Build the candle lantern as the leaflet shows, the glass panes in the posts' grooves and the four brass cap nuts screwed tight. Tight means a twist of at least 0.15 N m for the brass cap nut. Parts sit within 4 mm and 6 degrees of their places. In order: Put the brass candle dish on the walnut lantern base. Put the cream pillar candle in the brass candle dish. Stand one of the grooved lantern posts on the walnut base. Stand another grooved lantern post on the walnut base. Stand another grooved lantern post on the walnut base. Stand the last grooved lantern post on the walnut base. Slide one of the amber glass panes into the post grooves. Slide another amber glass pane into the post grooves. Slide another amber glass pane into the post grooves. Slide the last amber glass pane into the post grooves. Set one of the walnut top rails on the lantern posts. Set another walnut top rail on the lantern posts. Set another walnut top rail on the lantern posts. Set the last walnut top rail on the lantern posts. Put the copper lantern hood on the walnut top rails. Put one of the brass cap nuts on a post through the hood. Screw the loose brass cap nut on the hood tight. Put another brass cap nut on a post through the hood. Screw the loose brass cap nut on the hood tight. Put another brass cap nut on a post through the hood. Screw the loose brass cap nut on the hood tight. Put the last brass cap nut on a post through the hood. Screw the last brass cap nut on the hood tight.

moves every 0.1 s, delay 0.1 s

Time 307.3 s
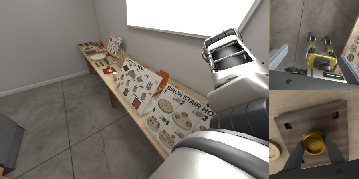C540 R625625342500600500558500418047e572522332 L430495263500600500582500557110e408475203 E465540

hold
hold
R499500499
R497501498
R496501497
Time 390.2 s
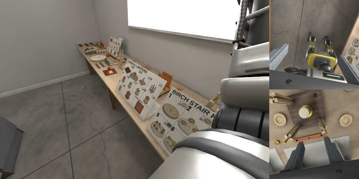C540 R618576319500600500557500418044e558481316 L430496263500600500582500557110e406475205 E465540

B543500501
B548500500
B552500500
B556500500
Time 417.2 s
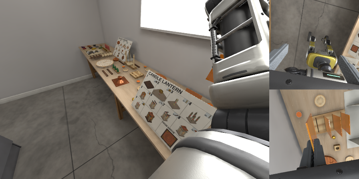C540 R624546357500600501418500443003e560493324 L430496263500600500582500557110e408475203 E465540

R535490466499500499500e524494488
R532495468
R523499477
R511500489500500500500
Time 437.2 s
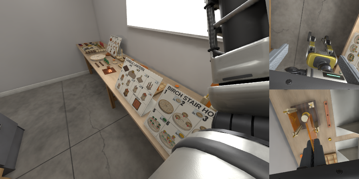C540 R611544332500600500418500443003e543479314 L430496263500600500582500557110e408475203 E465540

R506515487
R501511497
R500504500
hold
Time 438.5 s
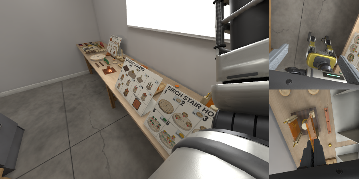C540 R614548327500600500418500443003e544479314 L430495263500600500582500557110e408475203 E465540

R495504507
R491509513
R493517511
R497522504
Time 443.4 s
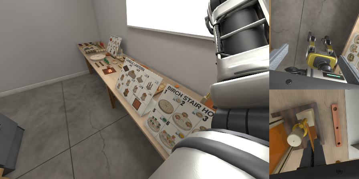C540 R611601331500600500418500442026e559497327 L430496263500600500582500557110e408475203 E465540

hold
R500497500
R500486500
R499472500
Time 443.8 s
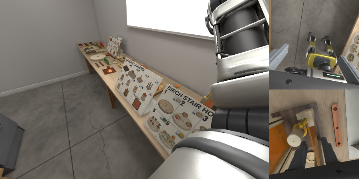C540 R611600331500600500418500443032e558496326 L430496263500600500582500557110e408475203 E465540

R497459502
R494452507
R486457517e471486492
R477467527e469491495
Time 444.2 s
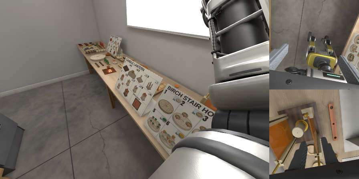C540 R609582333500600500418500443032e547489323 L430496263500600500582500557110e408475204 E465540

R470481535e469500500
R466493539500499500500e471506503
R467500537e476509504
R473501531e482509503
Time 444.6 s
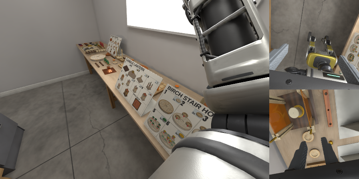C540 R596576348500600500419500442032e534491324 L430496263500600500582500557110e408475203 E465540

R484500518
R494500507
hold
hold
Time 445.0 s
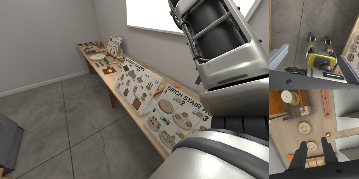C540 R590576355500600500419500442032e531492324 L430495263500600500582500557110e408475204 E465540

hold
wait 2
R501499499
hold
R501500500
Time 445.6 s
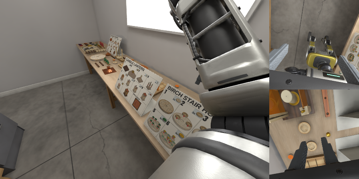C540 R590575355500600500419500442032e532492324 L430495263500600500582500557110e408475203 E465540

hold
hold
B504500500
B515500500
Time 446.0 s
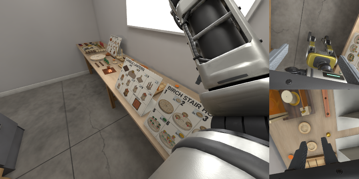C540 R591575355500600500419500442032e531492324 L430495263500600500582500557110e407475204 E465540

B530500501
B544500501
B554500501
B558500501
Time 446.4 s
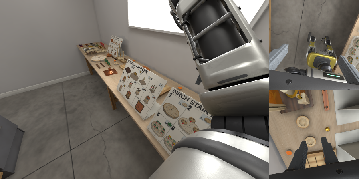C540 R591575355500600500419500442032e530492327 L430495263500600500582500557110e406475206 E465540

B556500501
B550500501
B540500501
B526500501
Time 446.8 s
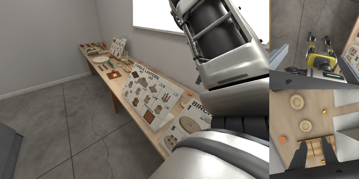C540 R591576355500600500419500442032e531492325 L430496263500600500582500557110e407475205 E465540

B510500500
hold
hold
hold
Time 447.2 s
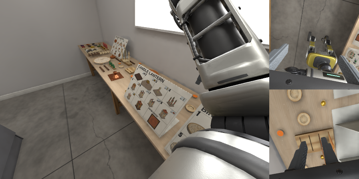C540 R591575355500600500419500442032e532492324 L430495263500600500582500557110e408475204 E465540

hold
hold
hold
hold
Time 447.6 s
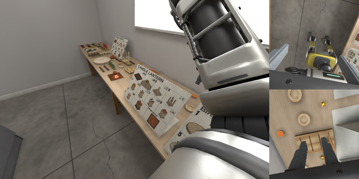C540 R591575355500600500419500442032e532492324 L430495263500600500582500557110e408475204 E465540

hold
R492499509
R483499519
R475499528500499500500
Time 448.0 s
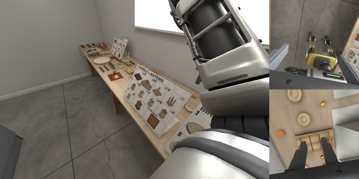C540 R588575357500600500419500442032e529493325 L430495263500600500582500557110e408475204 E465540

R471500533
R469502535
R470507535
R476518529500499500500e496516508
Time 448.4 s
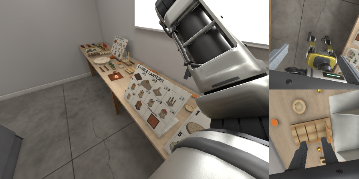C540 R576576371500600500419500441032e524500327 L430495263500600500582500557110e408475203 E465540

R482529520
R491530510
R497523504
R500512501
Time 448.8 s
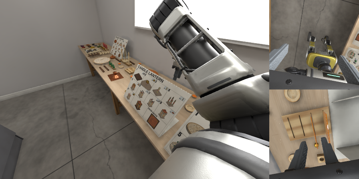C540 R570587379500600500420500441032e523507330 L430496263500600500582500557110e408475203 E465540

R500504500
hold
hold
hold
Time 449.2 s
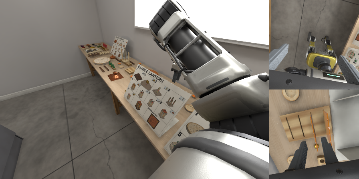C540 R569589379500600500420500440032e523507330 L430496263500600500582500557110e408475203 E465540

hold
R500499499
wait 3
R501514501
R502528502500501501500
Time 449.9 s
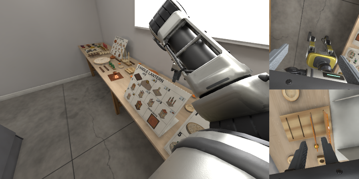C540 R569589379500600500420500440032e523508331 L430496263500600500582500557110e408475203 E465540

R503536503500502501500
R503535503500502500500
R502526501
R501516501500501500500
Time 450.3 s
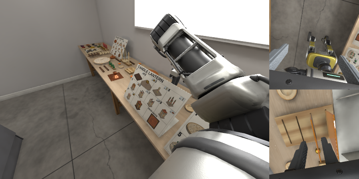C540 R571604380500600500418499442032e526517334 L430496263500600500582500557110e408475203 E465540

R500507501
hold
R500500500
hold
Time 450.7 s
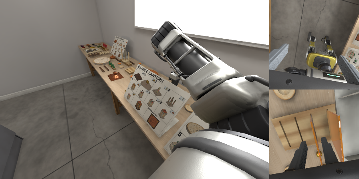C540 R571607380500600500418500443032e526518335 L430496263500600500582500557110e408475203 E465540

R500500500500500500468
hold
hold
hold
R500499500
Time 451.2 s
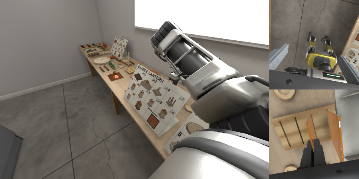C540 R571607380500600500418500443003e526518335 L430496263500600500582500557110e408475203 E465540

R500494500
R500488500
R500479500500498500500
R500471500500495500500e499481494
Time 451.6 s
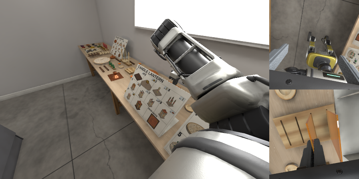C540 R571602380500600500419500442003e526515334 L430496263500600500582500557110e408475203 E465540

R500460500500488500500e500473491
R500452500500480500500
R500449499500477500500
R501448499500476500500
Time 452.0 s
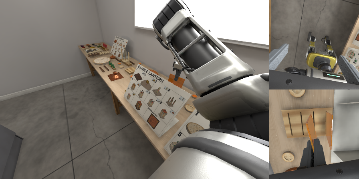C540 R571583380500600500436500423003e526503329 L430496263500600500582500557110e408475203 E465540

R503448499500476500500
R507449497500476500500
R514452492500476500500e514473485
R520455489500476500500e519474485
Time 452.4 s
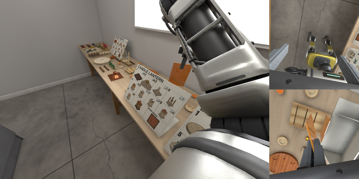C540 R574561378500600500468500405003e529492323 L430496263500600500582500557110e408475203 E465540

R528461485500476500500
R534467482500476500500
R539476479500476500500
R542484477500475500500
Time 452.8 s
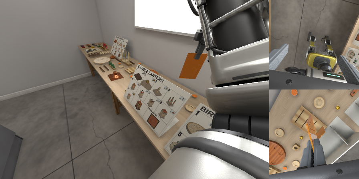C540 R588546371500600500503500400003e540483318 L430495263500600500582500557110e408475204 E465540

R544491476500475500500
R545495476500476500500e535489487
R545498476500476500500
R543500477501477500500
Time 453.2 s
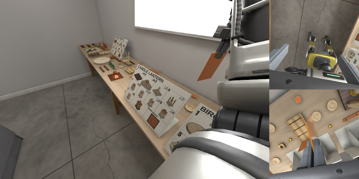C540 R607544360499600500539500408003e555479312 L430496263500600500582500557110e408475203 E465540

R535500481500481500500
R524500487500487499500
R512500493500493499500
hold
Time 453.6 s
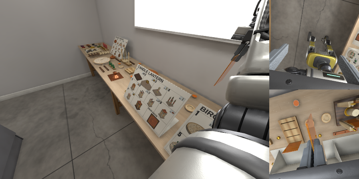C540 R618544354500600500557500418003e563478309 L430496263500600500582500557110e408475203 E465540

R500499500
hold
B499500500
B491500500
B478500500
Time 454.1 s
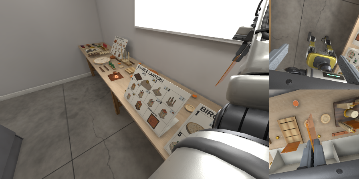C540 R619544354500600500557500418003e563478309 L430496263500600499582500557110e408475203 E465540

B463500499
B451500499
B444500499
B443500499
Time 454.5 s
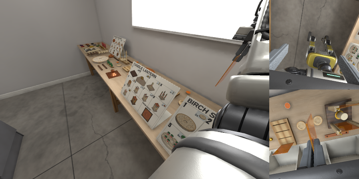C540 R619544354500600500557500418003e563478309 L430496263500600500582500557110e408475203 E465540

B446500499
B454500499
B467500499
B483500499
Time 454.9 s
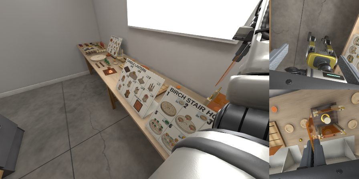C539 R618544354500600500557501418003e562478310 L430495263500600500582500557110e407475204 E465540

hold
hold
hold
hold
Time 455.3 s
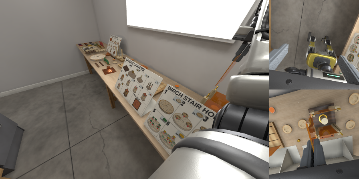C540 R619544354500600500557500418003e563478309 L430496263500600500582500557110e408475203 E465540

hold
hold
hold
hold
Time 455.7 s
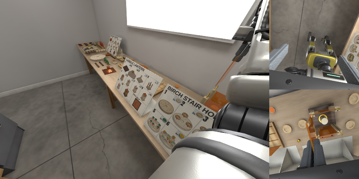C540 R619544354500600500557500418003e563478309 L430496263500600500582500557110e408475203 E465540

hold
R495505496e492499502
R491512493e485499505
R490517492e486500505
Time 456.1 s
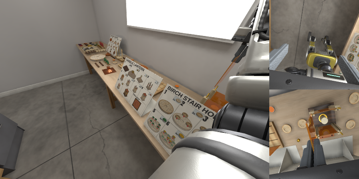C540 R617546353500600500557500418003e560478310 L430496263500600500582500557110e408475203 E465540

R492520494e492500503
R496522497
R499521499
R500517500
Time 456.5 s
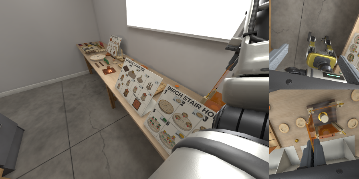C540 R615556351500600500558500418003e558479312 L430496263500600500582500557110e408475203 E465540

R500511500
R500505500
hold
hold
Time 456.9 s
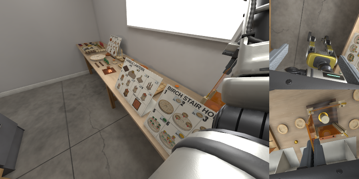C540 R615559351500600500557500418003e558480313 L430496263500600500582500557110e408475203 E465540

hold
hold
hold
R499500500
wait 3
R500500500500499500500
R500501500
R500502500
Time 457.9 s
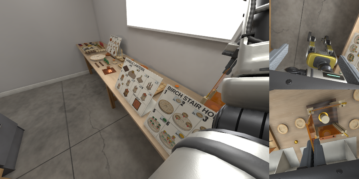C540 R614559351500600500558500419003e558480313 L430496263500600500582500557110e408475203 E465540

R500503500
R500504500
R500504500
R500504500
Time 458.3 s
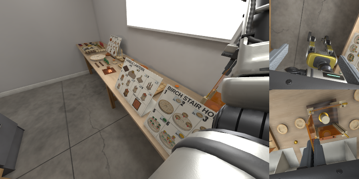C540 R614561351500600500558500419003e559480313 L430496263500600500582500557110e408475203 E465540

R500504500
R500504500
R500504500
R500505500
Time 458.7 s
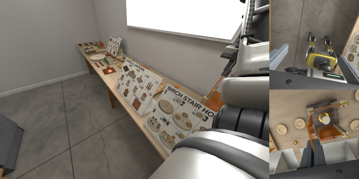C540 R614563351500600500558500419003e559481314 L430496263500600500582500557110e408475203 E465540

R500505500
hold
R500501500
hold
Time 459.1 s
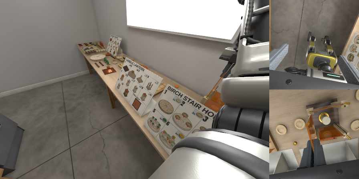C540 R614564351500600500558500419003e559481314 L430496263500600500582500557110e408475203 E465540

hold
hold
R500507499
R500516499
R500522500
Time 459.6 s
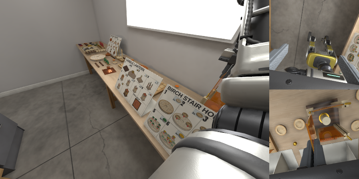C540 R615568351500600500558500419003e560482315 L430496263500600500582500557110e408475203 E465540

R500524501
R500525500
R499524500
R500524500
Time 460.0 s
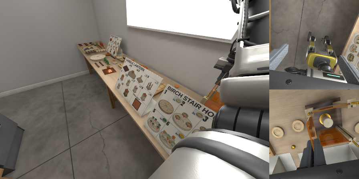C540 R614579351500600500558500419003e562486318 L430496263500600500582500557110e408475203 E465540

R500524500
R500525500e510509504
R500524500
R500524499
